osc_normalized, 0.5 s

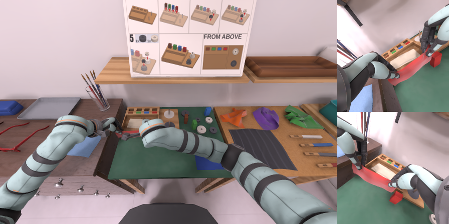R 449 121 119, 0 37 -93, 100 0 0, 0, tips 13 45 103, 13 57 105, 5 38 53. L 457 222 119, 0 -31 -95, -100 -1 0, 0, tips 13 -35 106, 14 -48 106, 5 -38 53. Base. Head 0 37. Camera 179 1 567, 66 0 -75, 0 -100 0

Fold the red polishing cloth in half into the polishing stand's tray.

[0.202, -0.005, -0.125, 0.000, 0.000, 0.000, 0.99, 0.000, 0.000, 0.000, 0.000, 0.000, 0.000, 0.000, 0.000, 0.000, 0.203, -0.007, -0.124, 0.000, 0.000, 0.000, 1.00, 0.000, 0.000, 0.000, 0.000, 0.000, 0.000, 0.000, 0.000, 0.000, 0.000, 0.000, 0.000, 0.000, 0.000]
